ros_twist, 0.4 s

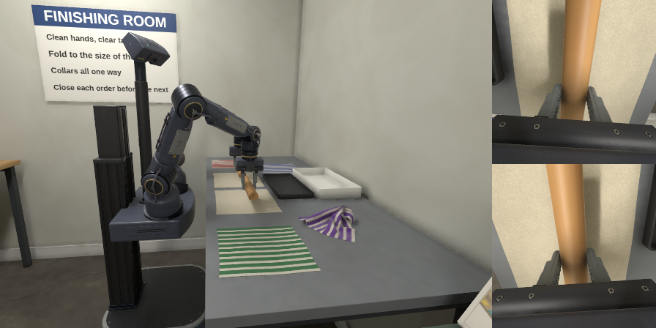R 416 -159 60, 0 0 -100, 100 0 0, 37. L 415 159 60, -1 0 -100, -100 0 1, 37. Base. Camera 246 -1209 401, 14 96 -22, 99 -14 1

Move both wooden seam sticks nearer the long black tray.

right_twist: {linear: {x: 0.000, y: 0.000, z: -0.080}, angular: {x: 0.00, y: 0.01, z: 0.02}}
right_gripper: {position: 0.000}
left_twist: {linear: {x: -0.001, y: 0.002, z: -0.078}, angular: {x: 0.00, y: -0.01, z: 0.01}}
left_gripper: {position: 0.027}
cmd_vel: {linear: {x: 0.000, y: 0.000}, angular: {z: 0.000}}
